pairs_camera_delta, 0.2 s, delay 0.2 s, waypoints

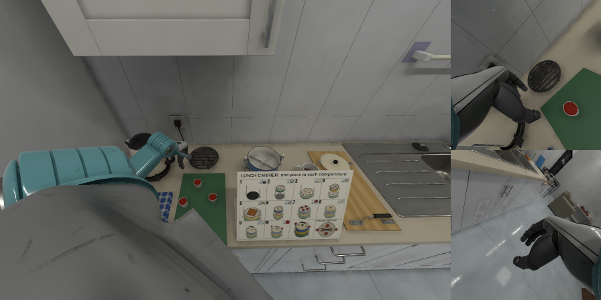R 711 600 263, 0 71 70, 97 -17 17, 38, tips 15 20 124, 24 73 125, 7 73 125. L -189 49 737, 0 71 70, -6 70 -71, 36, tips 15 -12 125, 15 -82 125, 6 -44 74. Base. Head 46 45. Camera 722, 0 -71 -70

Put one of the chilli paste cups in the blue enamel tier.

R: position x=+1 y=+1 z=+1 rotation rx=-0.2 ry=-0.3 rz=-0.1 grip=+1 thumb thumb_x=+0 thumb_y=+0 thumb_z=+0 index index_x=+0 index_y=+0 index_z=+0 middle middle_x=+0 middle_y=+0 middle_z=+0 | L: position x=+1 y=+0 z=+0 rotation rx=+0.1 ry=+0.3 rz=+0.1 thumb thumb_x=+0 thumb_y=+0 thumb_z=+0 index index_x=+0 index_y=+0 index_z=+0 middle middle_x=+0 middle_y=+0 middle_z=+0 | base forward=-1 left=+8 turn_left=-1.1 | head pan=-0.1 tilt=+0.0
